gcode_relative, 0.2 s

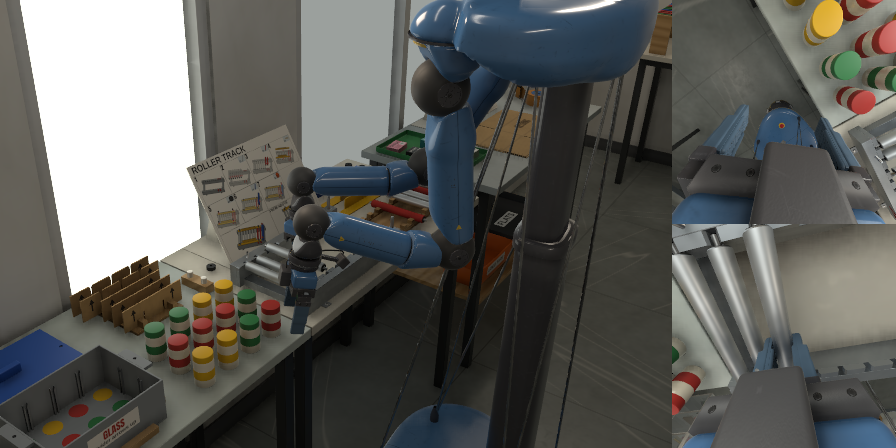R 470 86 74, 0 0 -100, -12 -99 0, 24. L 301 402 148, 13 11 -99, 64 -77 0, 94. Base. Camera -411 1544 1081, 42 -78 -47, -88 -48 2

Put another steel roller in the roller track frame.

T1 G91 G1 X-0.3 Y0.6 Z-13.4 A0.0 B0.0 C0.0 S0.1
